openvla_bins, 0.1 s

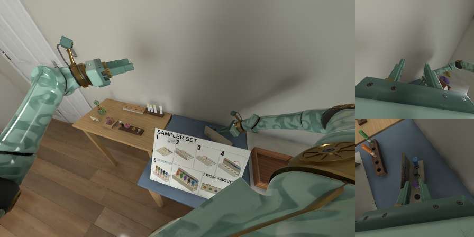R 282 83 768, -51 29 81, 59 -57 57, 22. L -175 -187 414, 85 -40 35, 53 56 -63, 50. Base. Head -28 45. Camera 697, 0 -71 -71

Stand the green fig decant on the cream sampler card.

129 119 117 127 128 127 70 128 128 128 128 128 128 117 128 128 128 128 128
